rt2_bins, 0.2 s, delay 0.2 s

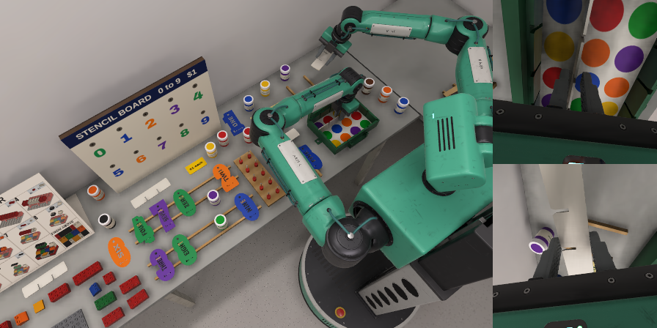R 712 -235 130, 23 26 -94, -90 -31 -31, 39. L 498 -155 46, 0 0 -100, -100 -2 0, 16. Base. Camera 4 526 1221, 40 -20 -89, -55 -83 -7

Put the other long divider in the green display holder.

0 113 126 134 139 106 144 176 142 131 156 123 139 147 218 128 128 128
